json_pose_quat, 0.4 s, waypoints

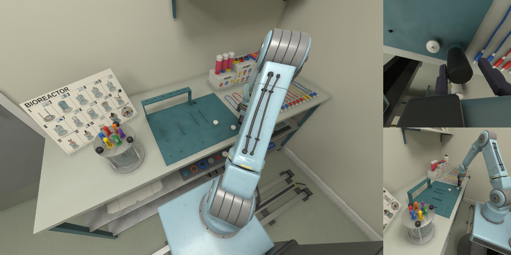R 390 -353 85, 1 0 -100, 50 -86 1, 54. Base. Camera 8 151 711, 56 -28 -78, -45 -90 0
{"arm": {"position": [0.390, -0.353, 0.085], "rotation": [0.003, 0.965, 0.261, 0.003], "gripper": 0.054}, "base": [0.000, 0.000, 0.000]}

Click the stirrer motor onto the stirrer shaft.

{"arm": {"gripper": 0.005}}
